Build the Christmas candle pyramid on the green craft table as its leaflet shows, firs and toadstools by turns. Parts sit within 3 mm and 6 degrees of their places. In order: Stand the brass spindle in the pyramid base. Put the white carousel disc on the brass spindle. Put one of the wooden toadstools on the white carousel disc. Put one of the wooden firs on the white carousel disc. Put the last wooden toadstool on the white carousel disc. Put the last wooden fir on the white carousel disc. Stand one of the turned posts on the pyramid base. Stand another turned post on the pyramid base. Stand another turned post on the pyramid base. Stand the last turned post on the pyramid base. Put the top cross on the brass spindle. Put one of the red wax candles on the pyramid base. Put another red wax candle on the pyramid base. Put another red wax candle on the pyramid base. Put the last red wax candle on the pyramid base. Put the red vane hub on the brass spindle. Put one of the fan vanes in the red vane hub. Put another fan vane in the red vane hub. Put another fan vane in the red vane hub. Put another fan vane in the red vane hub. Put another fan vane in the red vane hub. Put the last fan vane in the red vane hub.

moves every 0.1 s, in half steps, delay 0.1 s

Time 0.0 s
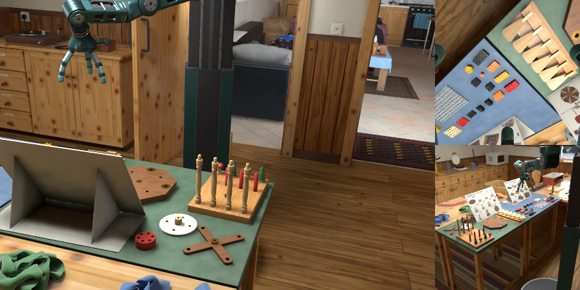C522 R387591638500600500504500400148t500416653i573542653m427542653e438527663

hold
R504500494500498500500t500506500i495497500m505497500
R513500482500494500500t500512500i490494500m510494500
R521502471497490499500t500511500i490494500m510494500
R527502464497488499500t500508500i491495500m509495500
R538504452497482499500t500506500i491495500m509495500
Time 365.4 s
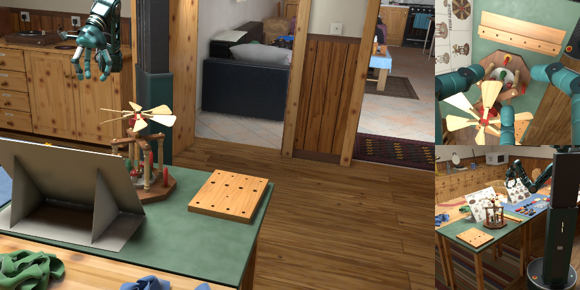C522 R402582604495599484555516582061t500461652i534519652m466519652e405581665

hold
hold
hold
hold
hold
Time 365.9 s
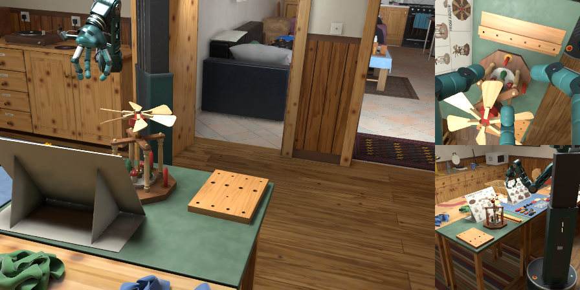C522 R402581604496599483556516581061t500461652i534519652m466519652e405581665

hold
hold
hold
hold
hold
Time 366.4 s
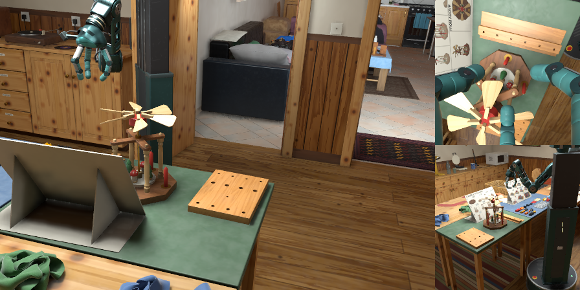C522 R402581604496599483556516581061t500461652i534519652m466519652e405581665

done
